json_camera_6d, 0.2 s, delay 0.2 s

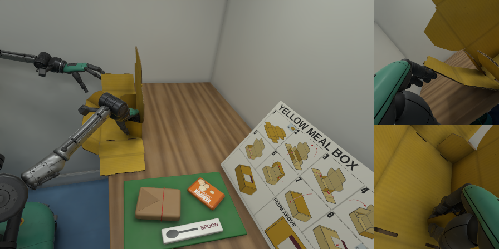R -233 29 826, 4 78 62, -5 -62 78, 0, tips 16 44 121, 21 58 125, 5 53 123, -12 54 122, -23 53 109. L -435 -190 987, 50 65 57, -85 48 21, 96, tips 15 9 124, 20 -102 126, 5 -103 125, -12 -103 122, -28 -102 104. Base. Camera 1350, 13 -81 -58
{"right": {"position": [-0.233, 0.029, 0.826], "rotation": [-0.998, 0.064, -0.018, -0.054, -0.618, 0.784], "gripper": 0.000, "thumb": [0.016, 0.044, 0.121], "index": [0.021, 0.058, 0.125], "middle": [0.005, 0.053, 0.123], "ring": [-0.012, 0.054, 0.122], "little": [-0.023, 0.053, 0.109]}, "left": {"position": [-0.435, -0.190, 0.987], "rotation": [0.139, 0.593, -0.793, -0.854, 0.478, 0.207], "gripper": 0.096, "thumb": [0.015, 0.009, 0.124], "index": [0.020, -0.102, 0.126], "middle": [0.005, -0.103, 0.125], "ring": [-0.012, -0.103, 0.122], "little": [-0.028, -0.102, 0.104]}, "base": [0.000, 0.000, 0.000]}

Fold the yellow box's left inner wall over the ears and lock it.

{"right": {"position": [-0.237, 0.049, 0.836], "rotation": [-0.998, 0.052, -0.045, -0.067, -0.587, 0.806], "gripper": 0.000, "thumb": [0.019, 0.068, 0.108], "index": [0.020, 0.040, 0.118], "middle": [0.005, 0.049, 0.121], "ring": [-0.012, 0.054, 0.122], "little": [-0.027, 0.055, 0.109]}, "left": {"position": [-0.411, -0.157, 0.920], "rotation": [0.337, 0.532, -0.777, -0.772, 0.629, 0.096], "gripper": 0.096, "thumb": [0.015, 0.009, 0.124], "index": [0.021, -0.106, 0.124], "middle": [0.004, -0.103, 0.125], "ring": [-0.012, -0.103, 0.122], "little": [-0.028, -0.102, 0.104]}, "base": [0.000, 0.000, 0.001]}
